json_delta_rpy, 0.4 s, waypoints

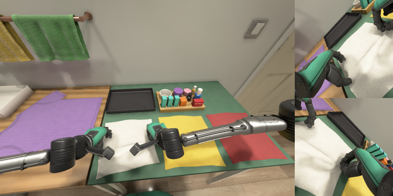R 369 -54 794, 0 1 -100, 98 19 1, 0, tips 16 45 122, 23 56 125, 5 54 123, -11 43 56, -22 42 51. L 359 154 803, -1 1 -100, -99 17 1, 64, tips 15 -7 124, 24 -87 126, 6 -87 125, -10 -40 66, -21 -39 60. Base. Head -5 36. Camera 149 -7 1282, 71 -7 -70, -9 -100 1

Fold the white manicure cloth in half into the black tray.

{"right": {"position": {"x": 0.1, "y": -0.3, "z": -1.1}, "rotation": {"roll": 0.0, "pitch": 0.1, "yaw": 0.0}, "thumb": {"thumb_x": 3.1, "thumb_y": 21.6, "thumb_z": -10.7}, "index": {"index_x": -2.0, "index_y": -12.8, "index_z": -5.1}, "middle": {"middle_x": -0.1, "middle_y": -9.3, "middle_z": -4.8}, "ring": {"ring_x": -0.2, "ring_y": 0.2, "ring_z": -0.4}, "little": {"little_x": 0.6, "little_y": -0.2, "little_z": 0.8}}, "left": {"position": {"x": 0.2, "y": -0.3, "z": -2.7}, "grip": 0.77, "thumb": {"thumb_x": 0.1, "thumb_y": 4.5, "thumb_z": -0.1}, "index": {"index_x": 0.0, "index_y": -5.1, "index_z": -0.1}, "middle": {"middle_x": 0.0, "middle_y": -5.2, "middle_z": -0.1}, "ring": {"ring_x": -0.3, "ring_y": 0.0, "ring_z": 0.3}, "little": {"little_x": 0.5, "little_y": -0.1, "little_z": -0.7}}, "head": {"pan": 0.0, "tilt": -0.1}}
